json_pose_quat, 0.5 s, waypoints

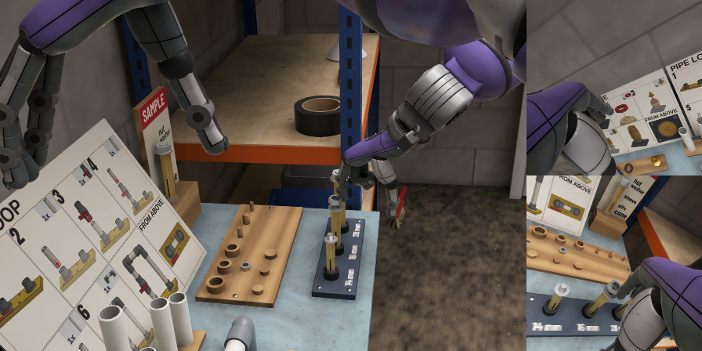R 330 -462 112, 0 0 -100, 71 -70 0, 51, tips 15 2 124, 13 94 125, 6 43 74, -10 40 66. L 602 3 449, 0 0 -100, -100 0 0, 96, tips 15 12 123, 21 -106 124, 4 -106 125, -13 -107 122. Base. Camera 527 356 597, -4 -89 -45, -99 8 -7
{"right": {"position": [0.330, -0.462, 0.112], "rotation": [0.002, 0.923, 0.385, -0.001], "gripper": 0.051, "thumb": [0.015, 0.002, 0.124], "index": [0.013, 0.094, 0.125], "middle": [0.006, 0.043, 0.074], "ring": [-0.010, 0.040, 0.066]}, "left": {"position": [0.602, 0.003, 0.449], "rotation": [0.001, 0.707, -0.707, -0.001], "gripper": 0.096, "thumb": [0.015, 0.012, 0.123], "index": [0.021, -0.106, 0.124], "middle": [0.004, -0.106, 0.125], "ring": [-0.013, -0.107, 0.122]}, "base": [0.000, 0.000, 0.000]}

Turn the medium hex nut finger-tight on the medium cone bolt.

{"right": {"position": [0.354, -0.452, 0.111], "rotation": [0.000, 0.922, 0.387, -0.001], "gripper": 0.050, "index": [0.016, 0.091, 0.126], "middle": [0.007, 0.043, 0.074], "ring": [-0.010, 0.040, 0.065]}, "left": {"position": [0.603, 0.004, 0.448]}}
